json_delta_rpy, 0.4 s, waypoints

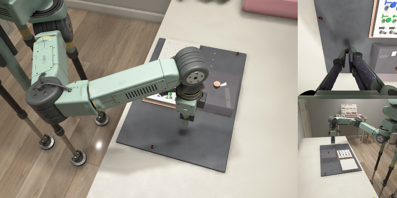R 751 -113 878, 1 0 -100, -10 100 0, 7. Base. Camera 856 -524 1628, -27 48 -83, 92 40 -6

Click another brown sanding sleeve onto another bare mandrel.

{"arm": {"position": {"x": -34.5, "y": 85.1, "z": 1.1}, "rotation": {"roll": 0.3, "pitch": 0.4, "yaw": 0.0}, "grip": 0.00}, "base": {"forward": -0.2, "left": -0.2, "turn_left": 0.0}}
